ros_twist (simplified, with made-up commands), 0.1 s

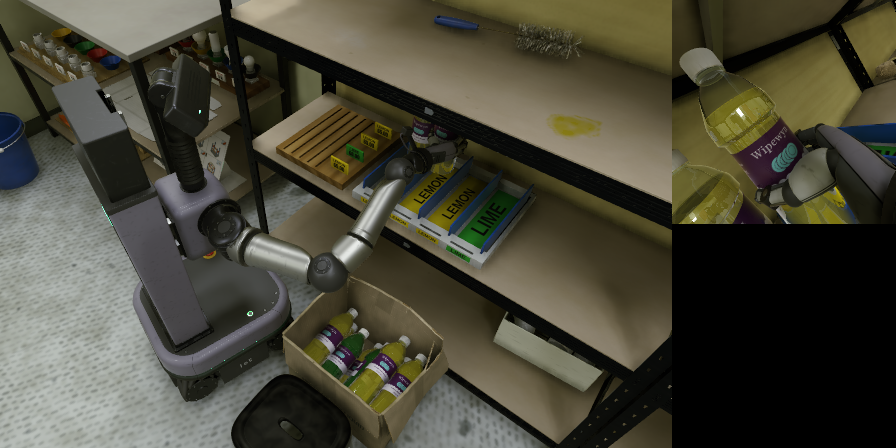R 643 -292 773, 74 67 -6, 67 -74 1, 59, tips 11 7 105, 17 78 106, 3 78 106, -11 79 102. Base. Camera -167 -947 1521, 39 55 -74, 82 -58 0

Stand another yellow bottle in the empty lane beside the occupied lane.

twist: {linear: {x: 0.042, y: 0.007, z: -0.106}, angular: {x: 0.09, y: -0.06, z: 0.07}}
gripper: {position: 0.044}
thumb: {thumb_x: 0.000, thumb_y: 0.000, thumb_z: 0.000}
index: {index_x: 0.000, index_y: 0.000, index_z: 0.000}
middle: {middle_x: 0.000, middle_y: 0.000, middle_z: 0.000}
ring: {ring_x: 0.000, ring_y: 0.000, ring_z: 0.000}
cmd_vel: {linear: {x: 0.000, y: 0.000}, angular: {z: 0.00}}
